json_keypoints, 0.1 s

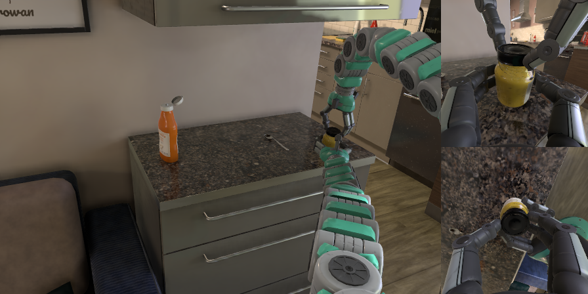R 578 -687 100, 12 -12 -99, -98 15 -14, 41, tips 0 -29 145, 12 28 146, -12 29 146. L 583 -691 51, 51 -86 3, -86 -51 -5, 51, tips 0 34 145, 12 -33 146, -12 -34 146. Camera 143 466 589, 57 -69 -44, -76 -64 2
{"right": {"points": [563.5, -672.7, 218.7, 607.9, -691.2, 104.6, 548.4, -682.2, 96.2], "thumb": [0.0, -29.3, 144.9], "index": [11.5, 28.3, 146.4], "middle": [-11.5, 28.7, 146.3]}, "left": {"points": [521.6, -588.0, 47.2, 553.0, -709.1, 48.9, 613.5, -672.8, 52.6], "thumb": [0.0, 33.9, 144.8], "index": [11.5, -33.3, 146.5], "middle": [-11.5, -34.3, 146.5]}}

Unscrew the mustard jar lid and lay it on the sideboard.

{"right": {"points": [562.6, -673.1, 219.5, 600.8, -686.6, 104.3, 555.2, -687.2, 98.4], "thumb": [0.0, 2.2, 131.5], "index": [11.5, 3.2, 138.4], "middle": [-11.5, 2.7, 138.4]}, "left": {"points": [521.8, -587.4, 47.2, 559.4, -704.7, 49.2, 607.0, -676.2, 52.0], "thumb": [0.0, 1.7, 133.3], "index": [11.5, -7.2, 139.6], "middle": [-11.5, -7.0, 139.5]}}
